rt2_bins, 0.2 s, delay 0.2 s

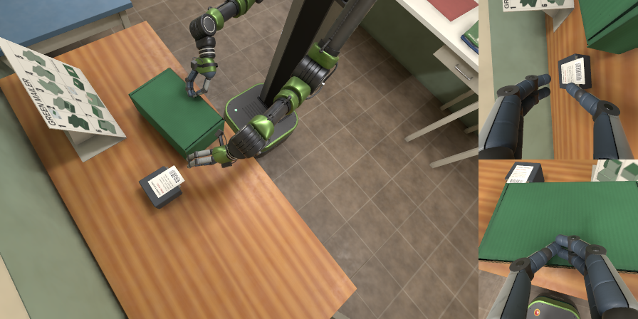R 558 0 158, 68 21 -71, 28 -96 0, 0, tips 0 -4 145, 12 5 146, -12 4 146. L 719 257 195, 76 -42 -49, -47 15 -87, 23, tips 0 21 146, 12 -20 147, -12 -19 147. Base. Camera 808 483 934, -28 -19 -94, -79 60 12

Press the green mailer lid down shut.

0 128 128 127 128 128 128 255 128 128 128 128 128 128 128 128 128 123 131 126 134 127 120 203 128 128 128 128 128 128 128 128 128 128 128 128
